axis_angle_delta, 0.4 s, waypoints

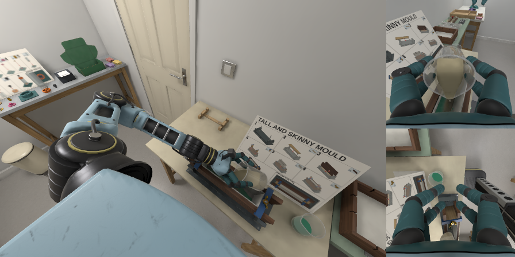R 347 -341 1177, 0 0 -100, -100 1 0, 20, tips 19 -18 131, 19 18 131, -19 18 131, -19 -18 131. L 354 3 1115, 32 -88 -36, -94 -34 -1, 55, tips 19 34 131, 19 -37 131, -19 -37 131, -19 35 131. Base. Head 39 51. Camera 112 47 1573, 49 40 -78, 63 -78 0

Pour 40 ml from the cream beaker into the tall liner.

right position: 0.0 -0.1 0.0; rotation: 0.36 0.33 -0.88 0.8; gripper: 2.0; thumb: 0.0 0.0 0.0; index: 0.0 -0.1 0.0; middle: 0.0 0.1 0.0; ring: 0.0 0.0 0.0
left position: 0.0 -0.2 0.3; rotation: 0.96 0.29 0.00 3.8; gripper: 4.1; thumb: 0.0 -1.0 -0.1; index: 0.1 1.8 -0.3; middle: 0.1 1.7 -0.3; ring: 0.1 -1.6 -0.3
base: 0.0 0.0 0.0
